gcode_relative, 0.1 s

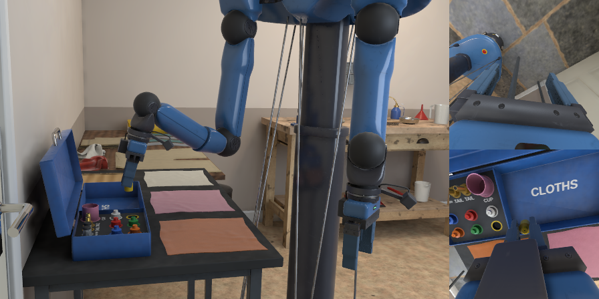R 443 -345 124, 18 -17 -97, -68 -73 0, 23. L 429 320 72, 0 0 -100, 100 0 0, 94. Base. Camera 1352 588 455, -82 -54 -18, -56 83 3

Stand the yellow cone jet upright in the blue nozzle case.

T1 G91 G1 X12.1 Y16.1 Z-1.3 A0.0 B0.0 C0.0 S17.9
